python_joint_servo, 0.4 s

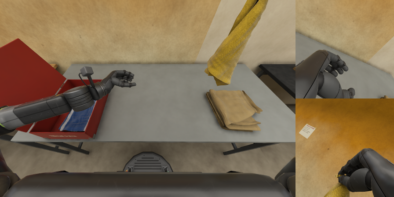R joints 64 61 -6 98 108 -60 -15, 467 -311 571, 58 58 -57, 40 40 82, 0, tips 16 43 124, 22 55 127, 2 53 126, -13 47 122, -28 49 109. L joints 62 64 -72 137 15 -39 141, 429 73 281, 24 -91 -34, -97 -25 0, 42, tips 15 -18 125, 21 -75 126, 4 -75 125, -13 -76 122, -28 -78 109. Torso joints 317. Base. Head 0 52. Camera 78 -2 600, 60 0 -80, 0 -100 0
right.servo_j([1.110, 1.072, -0.108, 1.709, 1.882, -1.051, -0.259])
right.gripper.move(0.000)
right.move_thumb(0.016, 0.043, 0.124)
right.move_index(0.022, 0.055, 0.127)
right.move_middle(0.002, 0.053, 0.126)
right.move_ring(-0.013, 0.047, 0.122)
right.move_little(-0.028, 0.049, 0.109)
left.servo_j([1.080, 1.113, -1.256, 2.387, 0.268, -0.675, 2.462])
left.gripper.move(0.042)
left.move_thumb(0.015, -0.018, 0.125)
left.move_index(0.021, -0.075, 0.126)
left.move_middle(0.004, -0.075, 0.125)
left.move_ring(-0.013, -0.076, 0.122)
left.move_little(-0.028, -0.078, 0.109)
torso.move(0.317)
base.move(0.000, 0.000, 0.000)
head.move(0.001, 0.900)

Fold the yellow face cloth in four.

right.servo_j([1.108, 1.073, -0.105, 1.707, 1.884, -1.053, -0.261])
right.move_thumb(0.021, 0.082, 0.100)
right.move_index(0.019, 0.027, 0.113)
right.move_middle(0.005, 0.042, 0.120)
right.move_ring(-0.013, 0.047, 0.121)
right.move_little(-0.027, 0.049, 0.109)
left.servo_j([1.081, 1.109, -1.257, 2.387, 0.268, -0.679, 2.461])
left.move_thumb(0.015, -0.019, 0.125)
left.move_middle(0.004, -0.075, 0.126)
left.move_ring(-0.013, -0.076, 0.121)
base.move(0.000, 0.000, 0.002)
head.move(0.001, 0.898)
